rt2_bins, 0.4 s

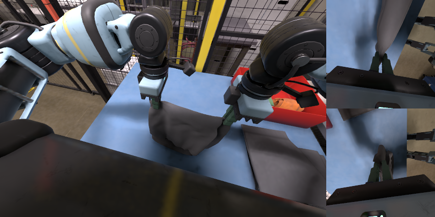R 394 -133 210, -5 0 -100, -100 -1 5, 10. L 399 95 210, -5 -1 -100, -100 0 5, 9. Base. Head 14 54. Camera 183 18 502, 56 14 -81, 25 -97 0

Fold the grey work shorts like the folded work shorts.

0 156 128 106 128 136 128 243 156 128 106 128 136 128 242 128 128 128 128 128
